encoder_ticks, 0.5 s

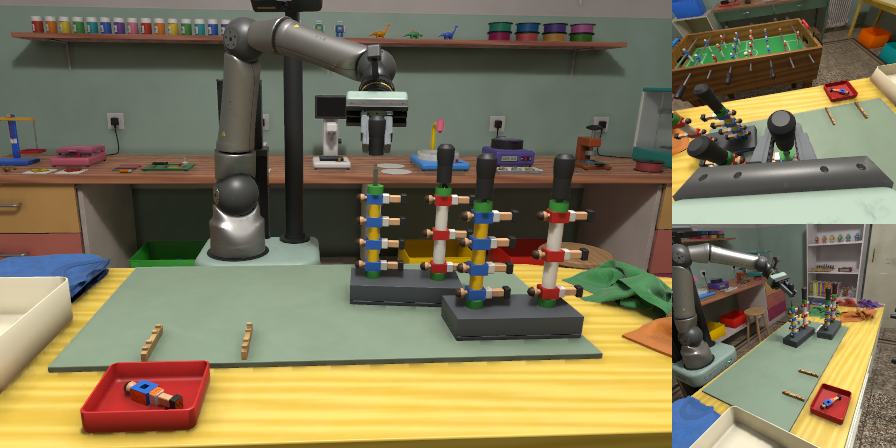R joints -27 4 26 103 -61 56 -93, 486 306 293, 81 -9 -57, -11 -99 0, 26. Torso joints 322. Base. Camera 1364 186 393, -96 6 -27, 6 100 1
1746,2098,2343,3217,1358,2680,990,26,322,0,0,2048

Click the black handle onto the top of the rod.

1745,2103,2342,3229,1345,2673,1007,0,322,0,0,2048
